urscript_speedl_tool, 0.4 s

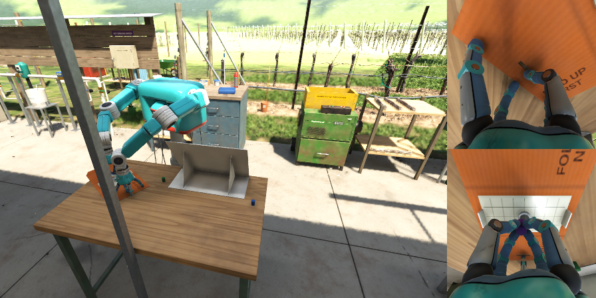R -624 704 1032, 0 100 0, 100 0 -1, 12, tips 0 -12 123, 12 0 123, 0 13 123, -14 0 123. L -502 750 916, 1 100 0, -70 0 71, 16, tips 0 14 122, 77 0 122, 0 -15 123, -75 0 122. Base. Camera 762, 0 48 88, 100 1 0

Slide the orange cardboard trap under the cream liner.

speedl(in_tool([0.002, 0.008, 0.015, 0.00, 0.00, 0.00]), a=5) # right
rq_move(254) # right
set_thumb([0.000, 0.000, 0.000]) # right
set_index([0.000, 0.000, 0.000]) # right
set_middle([0.000, 0.000, 0.000]) # right
set_ring([0.000, 0.000, 0.000]) # right
speedl(in_tool([0.000, 0.000, 0.000, 0.00, 0.00, 0.00]), a=5) # left
rq_move(253) # left
set_thumb([0.000, 0.000, 0.000]) # left
set_index([0.000, 0.000, 0.000]) # left
set_middle([0.000, 0.000, 0.000]) # left
set_ring([0.000, 0.000, 0.000]) # left
set_base([0.000, 0.000, 0.000])
